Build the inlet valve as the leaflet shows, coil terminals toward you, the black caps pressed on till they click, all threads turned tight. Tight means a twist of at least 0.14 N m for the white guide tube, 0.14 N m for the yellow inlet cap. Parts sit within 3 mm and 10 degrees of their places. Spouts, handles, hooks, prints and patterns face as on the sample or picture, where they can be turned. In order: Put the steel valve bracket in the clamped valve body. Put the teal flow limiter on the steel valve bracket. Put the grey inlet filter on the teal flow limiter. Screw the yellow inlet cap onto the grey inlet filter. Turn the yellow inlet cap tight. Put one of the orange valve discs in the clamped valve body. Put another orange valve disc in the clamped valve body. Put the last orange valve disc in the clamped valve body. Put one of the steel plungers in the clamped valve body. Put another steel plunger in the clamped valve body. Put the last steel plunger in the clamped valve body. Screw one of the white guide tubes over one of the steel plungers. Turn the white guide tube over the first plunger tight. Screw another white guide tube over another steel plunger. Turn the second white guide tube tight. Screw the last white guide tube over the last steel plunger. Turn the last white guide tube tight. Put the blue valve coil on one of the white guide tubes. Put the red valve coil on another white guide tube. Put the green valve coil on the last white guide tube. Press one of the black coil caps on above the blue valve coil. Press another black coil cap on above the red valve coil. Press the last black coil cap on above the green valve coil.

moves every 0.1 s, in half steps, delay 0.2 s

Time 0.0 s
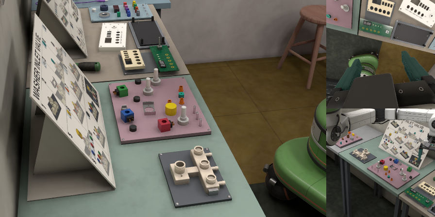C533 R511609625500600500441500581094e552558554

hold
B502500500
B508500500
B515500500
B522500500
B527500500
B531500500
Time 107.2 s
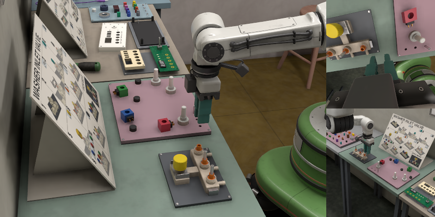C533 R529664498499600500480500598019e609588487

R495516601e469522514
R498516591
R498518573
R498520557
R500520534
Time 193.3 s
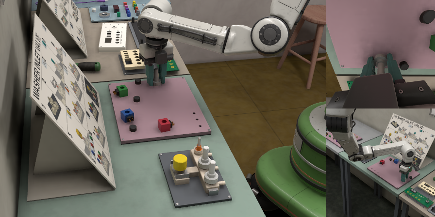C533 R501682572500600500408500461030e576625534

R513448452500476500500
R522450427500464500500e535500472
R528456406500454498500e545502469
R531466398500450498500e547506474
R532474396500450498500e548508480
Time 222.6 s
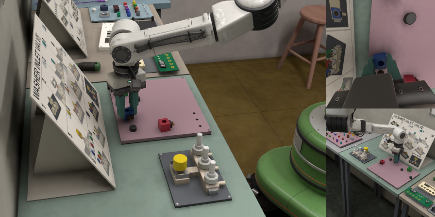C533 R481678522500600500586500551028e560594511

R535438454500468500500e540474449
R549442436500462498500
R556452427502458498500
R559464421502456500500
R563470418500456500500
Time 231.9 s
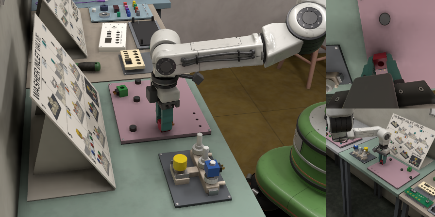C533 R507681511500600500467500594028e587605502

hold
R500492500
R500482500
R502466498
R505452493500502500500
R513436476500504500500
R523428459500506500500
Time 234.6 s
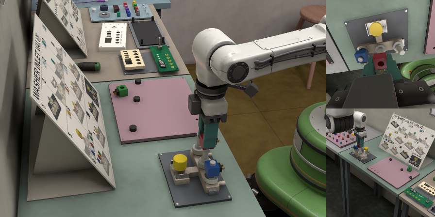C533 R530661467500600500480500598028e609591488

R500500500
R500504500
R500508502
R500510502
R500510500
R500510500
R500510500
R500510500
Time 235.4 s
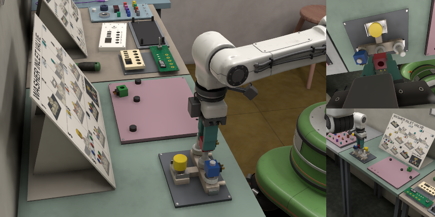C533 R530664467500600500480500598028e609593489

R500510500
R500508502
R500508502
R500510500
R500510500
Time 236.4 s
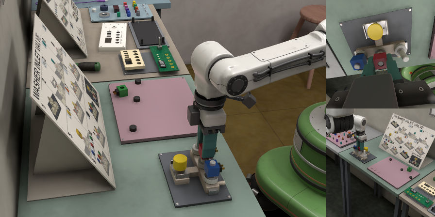C533 R530669467500600500480500598028e608595491

hold
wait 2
R500498500500500500510
R500498500500502500508
hold
hold
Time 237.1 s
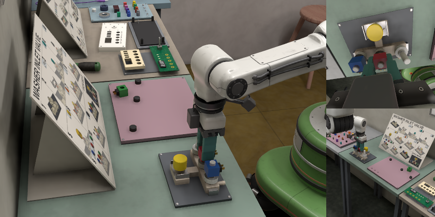C533 R530671467500600500480500598028e608596491

hold
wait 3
R502490500
R502478500e505486491
R500464500
R498458504
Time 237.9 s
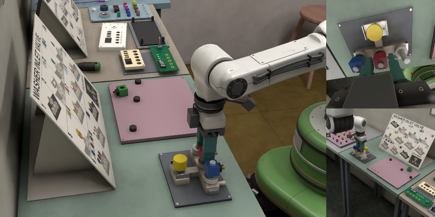C533 R530669467500600500481500598036e608594490

R490464515500498500500
R480474533502498500505
R464484556500498500500
R452492576500496500500e466504506
R444498589500494500500e455508509
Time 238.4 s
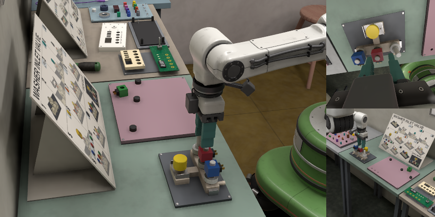C533 R527661471500600500480500598036e607592489

R440500595500492500500e447512514
R441504597500492500500e444514519
R441506597500492500500
R440506595500494500500
R440506595500494500500
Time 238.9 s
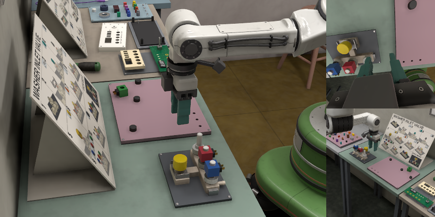C533 R513661495500600500474500596041e593595493

R440508595502492500500e433510532
R440510595500492500500e431506534
R440510595500494502500e430506540
R440510595500494502500e431506546
R440512595500494500500e429504550
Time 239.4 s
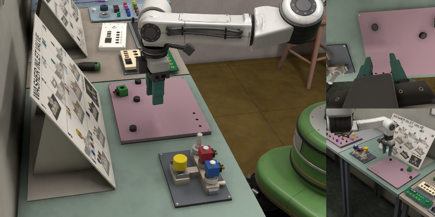C533 R497663520501600500468500595041e575598502

R442514595500492500500e428502555
R444516591500492500500
R447516583500494502500
R458518569500496502500
R468516552
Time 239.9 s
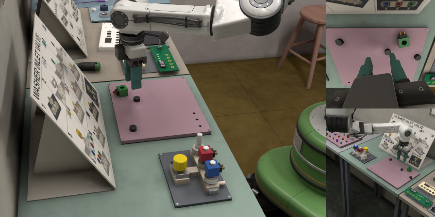C533 R482667545501600500462500592041e557598517

R480516533
R488514517
R497508506
R500502502
hold
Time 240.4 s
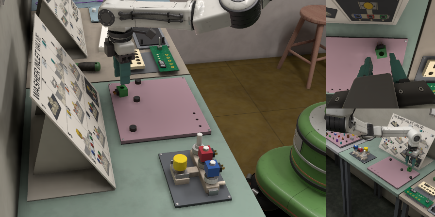C533 R475671555500600500460500592041e551599524

R500500500
hold
R500504500
R500512500
R500522500
R500530500500498500500
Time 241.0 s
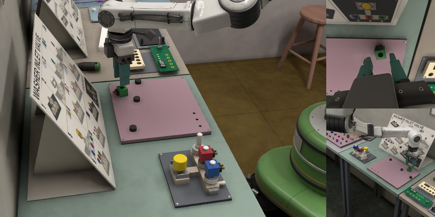C533 R475673555500600500460500592041e551599525

R500534500
R500532500
R500524500500500500460
R500514500
R500506500
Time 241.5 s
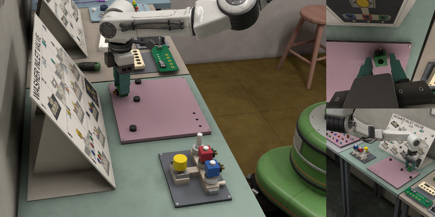C533 R475681555500600500459500591041e551602528

hold
R500500500
hold
hold
hold
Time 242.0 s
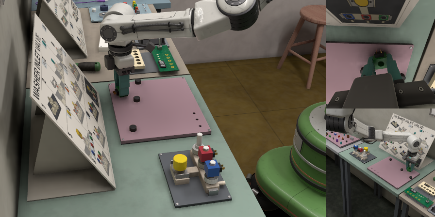C533 R475681555500600500459500591028e551602528

hold
R500492500e497492494
R502482500
R504466496500492500500
R509454489500480500500
R521444469500456500500
R535440452500434500500
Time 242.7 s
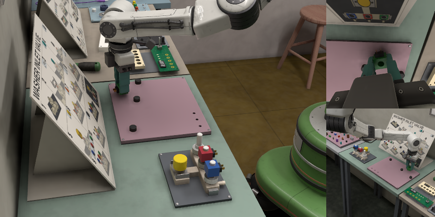C533 R476677554500600500456500590028e552600525

R545446436500420498500e552506448
R550458430500414498500e557508451
R552468426500410500500e564516458
R554474423500410500500e567520466
R555478421500410498500e565522472
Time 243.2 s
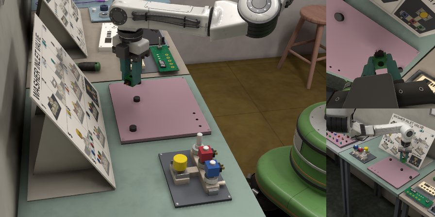C533 R486664540500600500411500545028e566603512

R556480423500410498500e566524478
R555484421500412500500e565524485
R555486421500412500500e563522489
R555488421500410500500e560522493
R555490421500410498500e554522498
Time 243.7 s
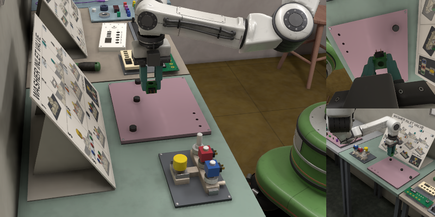C533 R500658519500600500406500466028e584609507

R555490421500412498500e550520500
R555490421500412500500e547518503
R557492421498410500500e545516505
R555496421500412498500e539514506
R552498426500422498500e531512505
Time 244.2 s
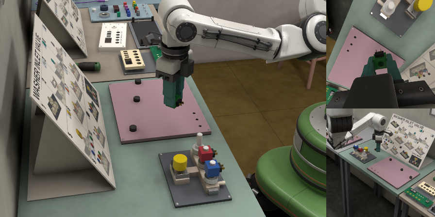C533 R515656498500600500460500408028e597614507

R547502434500436500500e527510503
R536508450498456500500e522506501
R524516465498474500500
R512520483
R505522493500498500500
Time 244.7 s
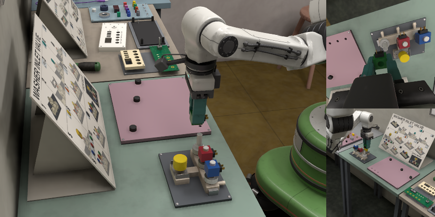C533 R527657481500600500517500401028e604617508

R500518500
R500510500
hold
R500500500
hold
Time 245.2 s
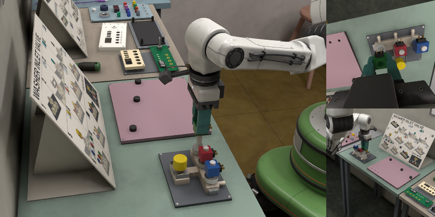C533 R528661480500600500520500402028e604618509

hold
R500500500
R500502502
R500504502
R500508500
R500510500
R500510500
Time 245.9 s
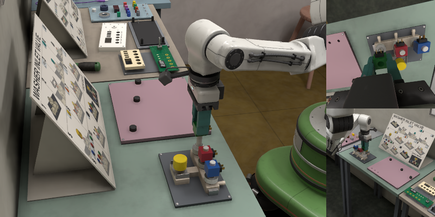C533 R528662480500600500520500402028e604618510

R500508500
R500510500
R500510502
R500510502
R500510500
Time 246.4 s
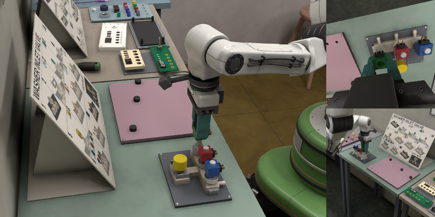C533 R528665480500600500520500402028e604619511

R500510500
R500510500
R500510500
R500508500
R500508500
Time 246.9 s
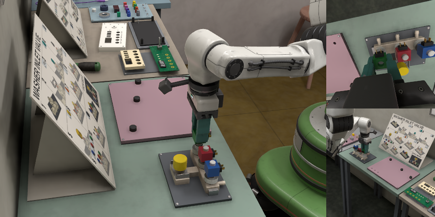C533 R528668480500600500520500402028e604620512

R500510500
R500510500
R500506502
R500502502
hold
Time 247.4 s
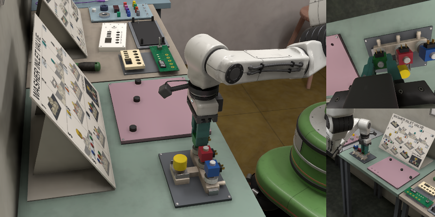C533 R528670480500600500520500402028e604620512

R500500500
hold
R500500500500500500510
R500498500500500500508
hold
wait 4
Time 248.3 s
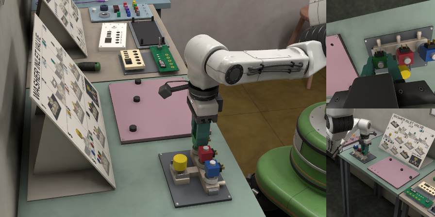C533 R528671480500600500520500402036e604620512

hold
R500490500
R500478500
R500464500e502488486
R498458502
R489464509500502500500
R472474521500504500496
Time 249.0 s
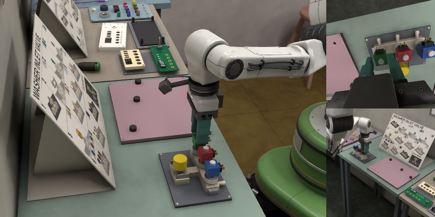C533 R528665480500600500520500402036e604618510

R450488534500510500500
R431502546500516500500
R418514558500520500500e437484499
R414518560500522500500e432480502
R412520560500522500500e429480510
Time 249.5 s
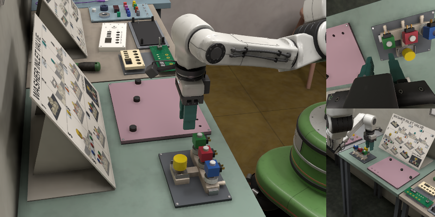C533 R516662488500600500511500401036e593616510

R414524560500522502500e427482516
R420528555500522502500e430482518
R427530551500520502500e434482522
R440528541500514502500
R457528531500510500500
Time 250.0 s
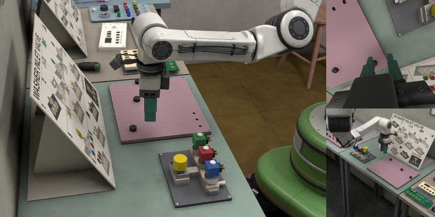C533 R494668503501600500491500400032e574610513

R476524517500506500500
R487516510
R496508502
hold
hold
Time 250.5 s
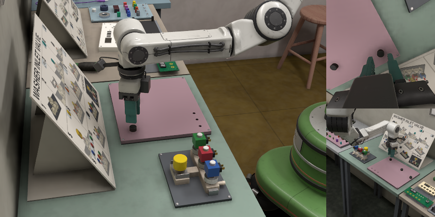C533 R485674509501600500484500401032e568608517

hold
R500508500
R500516500
R502524500
R502528500
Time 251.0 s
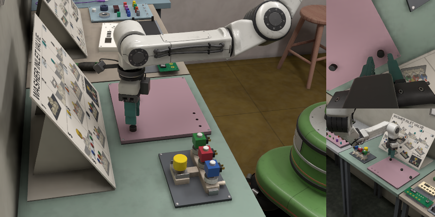C533 R485676509500600500484500401032e568609518

R500528500
R500524500498502500468
R500516500
R500510502500500502500
R500504502
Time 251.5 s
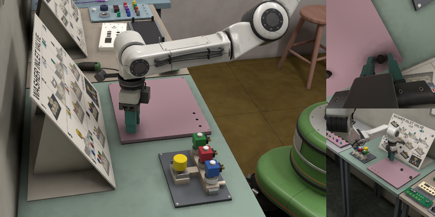C533 R486683509501600500484500401032e567610519

hold
hold
R500492500
R502482498
R504466496
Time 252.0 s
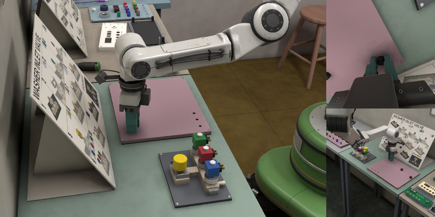C533 R486683509500600500484500401019e567610519

R509454491
R520442478e523492471
R536438460
R550442442
R559452433
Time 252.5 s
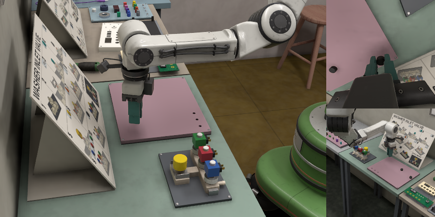C533 R490671504499600500484500401019e573609514

R564462426
R566470424e552492466
R566476422
R568480422
R568484422
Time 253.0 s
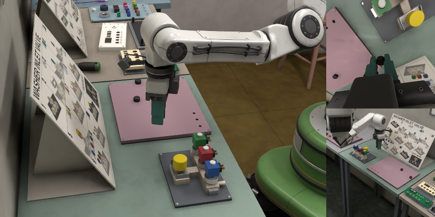C533 R504662487499600500484500401019e584609507

R568486422
R568488422e543486475
R566492424e541484475
R560496429e536486480
R551500440
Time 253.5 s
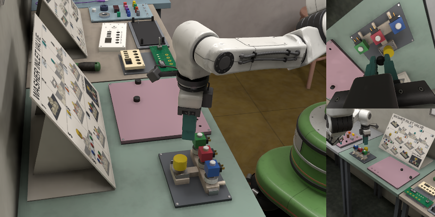C533 R524658464500600500484500401019e599606500

R539508455
R527516469
R514520484
R506522495
R500518500
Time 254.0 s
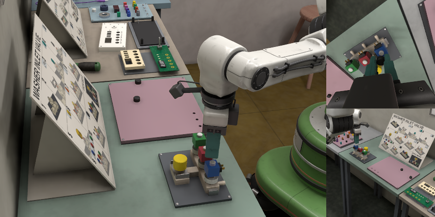C533 R533661454500600500484500401019e603605498

R498512502
hold
hold
hold
R502500500
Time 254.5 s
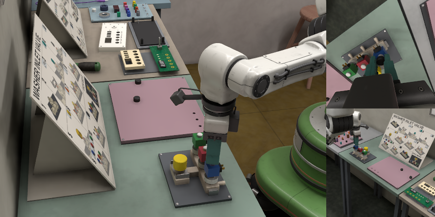C533 R533663454500600500484500401019e603606499

R502502498
R502504500
R500506500
R500508500
R500510500
R500508500
R500508500
